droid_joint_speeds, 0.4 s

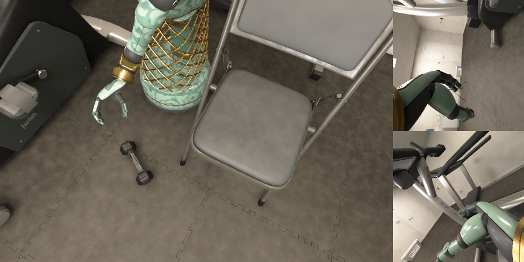R joints 145 57 50 129 32 86 11, 479 -269 815, 99 16 -5, 15 -98 -11, 81, tips 13 -10 103, 18 89 104, 3 90 105. L joints 110 1 27 104 19 63 -71, 502 87 499, 54 38 -75, -79 53 -29, 52, tips 13 -7 105, 18 -72 105, 4 -72 105. Torso joints 301. Camera 665 430 1074, -38 -16 -91, -45 89 4

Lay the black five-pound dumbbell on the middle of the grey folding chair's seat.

[0.00, 0.00, 0.00, 0.00, 0.00, 0.00, 0.00, 0.00, 0.000, 0.000, 0.000, 0.000, 0.000, 0.000, 0.000, 0.000, 0.000, -0.33, -0.20, -0.13, -0.51, -0.23, -0.58, -0.31, 0.34, 0.000, 0.000, 0.000, 0.000, 0.000, 0.000, 0.000, 0.000, 0.000, 0.001]
